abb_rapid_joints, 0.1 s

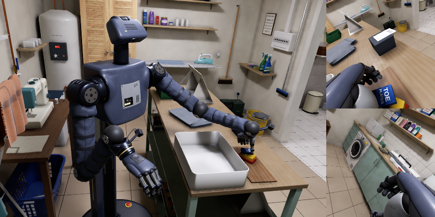R joints 7 9 10 139 14 -90 0, 481 -270 204, 34 0 -94, 94 0 34, 40, tips 15 19 124, 21 74 125, 4 74 125, -12 75 122, -27 77 109. L joints 48 29 -33 60 3 -114 134, 589 466 79, 18 22 -96, 64 -77 -5, 73, tips 15 -3 125, 21 -91 126, 4 -91 125, -13 -91 121, -28 -93 108. Torso joints 784. Base. Camera 860 -758 769, -54 74 -40, 79 61 7
T_ROB_R: MoveAbsJ [7.2,9.2,10.4,138.7,14.0,-90.1,0.2], vmax, fine, tool0;
T_ROB_R: g_MoveTo 40.0;
T_ROB_R: Set_thumb [14.8,19.4,124.1];
T_ROB_R: Set_index [21.1,74.3,125.3];
T_ROB_R: Set_middle [4.2,74.4,125.3];
T_ROB_R: Set_ring [-12.4,74.8,121.7];
T_ROB_R: Set_little [-27.3,77.3,108.9];
T_ROB_L: MoveAbsJ [48.5,28.9,-33.5,59.6,3.2,-114.5,134.1], vmax, fine, tool0;
T_ROB_L: g_MoveTo 72.7;
T_ROB_L: Set_thumb [14.9,-3.1,124.9];
T_ROB_L: Set_index [20.9,-91.1,125.8];
T_ROB_L: Set_middle [4.1,-90.6,125.4];
T_ROB_L: Set_ring [-12.6,-91.4,121.4];
T_ROB_L: Set_little [-27.9,-93.3,107.7];
Set_torso [784.3];
Set_base [0.0,0.0,0.0];

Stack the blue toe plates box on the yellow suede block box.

T_ROB_R: MoveAbsJ [7.1,9.2,10.5,138.5,14.0,-89.8,0.1], vmax, fine, tool0;
T_ROB_R: g_MoveTo 40.3;
T_ROB_R: Set_thumb [14.6,18.6,124.8];
T_ROB_R: Set_index [21.0,74.7,125.6];
T_ROB_R: Set_middle [4.2,74.8,125.7];
T_ROB_R: Set_ring [-12.4,74.9,121.7];
T_ROB_R: Set_little [-27.2,77.1,108.9];
T_ROB_L: MoveAbsJ [46.2,32.2,-35.8,65.8,5.9,-113.2,132.1], vmax, fine, tool0;
T_ROB_L: g_MoveTo 70.5;
T_ROB_L: Set_thumb [14.9,-5.8,124.9];
T_ROB_L: Set_index [21.1,-90.6,125.8];
T_ROB_L: Set_middle [4.0,-89.7,125.4];
T_ROB_L: Set_ring [-12.6,-91.2,121.4];
T_ROB_L: Set_little [-27.8,-93.2,108.3];
